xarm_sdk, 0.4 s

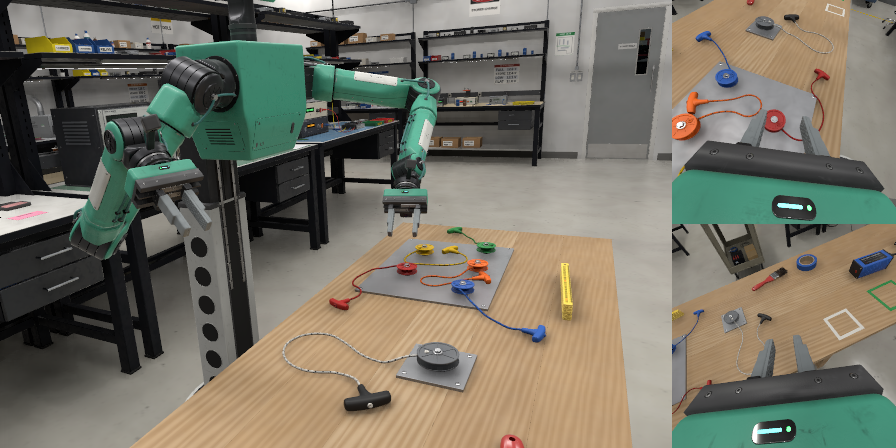R 373 -628 268, 76 -24 -61, -30 -95 -1, 27. L 523 -71 107, 18 -79 -58, -98 -21 -1, 50. Camera 917 -1211 477, -43 86 -28, 90 44 -5
right.set_servo_cartesian([372.6, -627.6, 268.2, -179.4, -52.5, -18.1])
right.set_gripper_position(211)
left.set_servo_cartesian([523.0, -70.8, 106.6, -179.4, -54.3, -78.2])
left.set_gripper_position(385)

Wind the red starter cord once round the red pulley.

right.set_servo_cartesian([370.2, -631.5, 267.1, -179.3, -52.3, -18.8])
left.set_servo_cartesian([503.5, -168.4, 98.0, -179.6, -54.4, -95.8])
left.set_gripper_position(423)
